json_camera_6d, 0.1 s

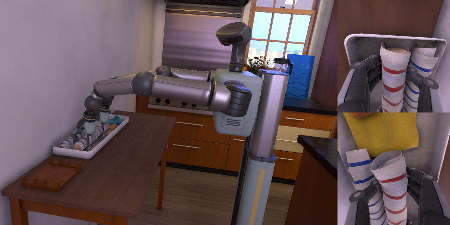R -409 120 1371, -33 90 29, 93 35 -5, 35, tips 0 -28 145, 23 24 147, 0 25 147, -23 26 147. L -432 166 1199, -33 90 29, -93 -36 5, 35, tips 0 28 145, 23 -25 147, 0 -24 147, -23 -24 147. Base. Camera 545, 8 -96 -27
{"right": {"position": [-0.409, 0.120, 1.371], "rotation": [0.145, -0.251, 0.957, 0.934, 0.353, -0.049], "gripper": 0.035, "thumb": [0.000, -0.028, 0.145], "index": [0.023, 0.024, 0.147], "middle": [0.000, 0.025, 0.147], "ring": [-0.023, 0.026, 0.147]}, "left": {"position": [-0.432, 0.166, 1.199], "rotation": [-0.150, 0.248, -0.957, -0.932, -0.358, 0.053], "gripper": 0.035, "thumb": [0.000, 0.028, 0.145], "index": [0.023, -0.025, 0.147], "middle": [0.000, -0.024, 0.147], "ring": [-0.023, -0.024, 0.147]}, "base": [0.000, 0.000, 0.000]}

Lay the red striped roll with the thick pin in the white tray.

{"right": {"position": [-0.408, 0.119, 1.371], "rotation": [0.147, -0.250, 0.957, 0.934, 0.354, -0.051], "gripper": 0.020, "thumb": [0.000, -0.014, 0.141], "index": [0.023, 0.017, 0.145], "middle": [0.000, 0.017, 0.145], "ring": [-0.023, 0.017, 0.145]}, "left": {"position": [-0.431, 0.166, 1.199], "rotation": [-0.150, 0.247, -0.957, -0.932, -0.359, 0.053], "gripper": 0.020, "thumb": [0.000, 0.012, 0.140], "index": [0.023, -0.016, 0.145], "middle": [0.000, -0.016, 0.145], "ring": [-0.023, -0.015, 0.145]}, "base": [0.000, 0.000, 0.000]}
